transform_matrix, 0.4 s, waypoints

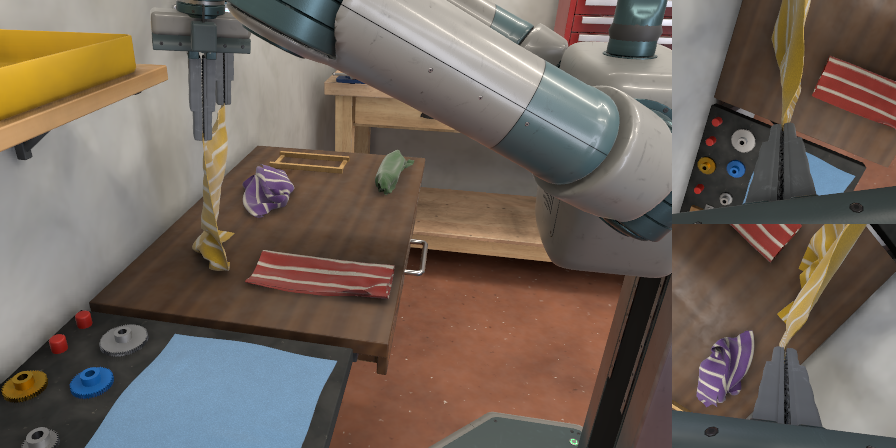R 701 -73 1093, 8 0 -100, 83 56 6, 2. L 651 126 1092, 10 0 -100, -87 -49 -8, 2. Base. Camera 297 859 1333, 18 -88 -45, -98 -20 1
right matrix: -0.558 0.826 0.076 0.701 0.829 0.560 0.000 -0.073 -0.043 0.063 -0.997 1.093; gripper: 0.002
left matrix: 0.491 -0.866 0.096 0.651 -0.870 -0.494 0.000 0.126 0.048 -0.083 -0.995 1.092; gripper: 0.002
base: 0.000 0.000 0.000

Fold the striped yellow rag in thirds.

right matrix: -0.311 0.950 0.039 0.679 0.950 0.311 -0.003 -0.078 -0.015 0.036 -0.999 1.140; gripper: 0.001
left matrix: 0.268 -0.962 0.050 0.654 -0.963 -0.268 0.005 0.127 0.008 -0.050 -0.999 1.139; gripper: 0.005
